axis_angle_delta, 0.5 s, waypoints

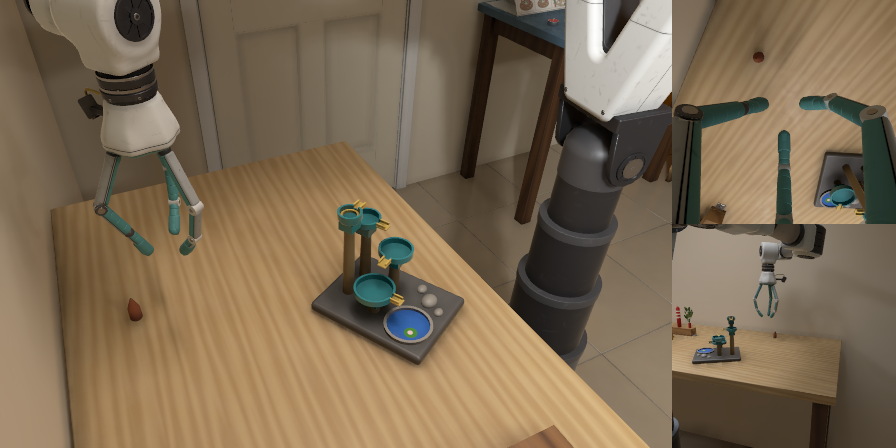R 640 -27 136, -1 0 -100, -98 -20 1, 41, tips 0 -27 200, 24 13 200, -23 13 199. Base. Camera 599 574 588, -24 -76 -61, -95 30 0

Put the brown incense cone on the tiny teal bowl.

position: 7.0 -1.3 -7.5; rotation: -0.04 -0.14 -0.99 6.0; gripper: 4.0; thumb: 0.0 0.0 0.0; index: 0.0 0.0 0.0; middle: 0.0 0.0 0.0
base: 0.0 0.0 0.0
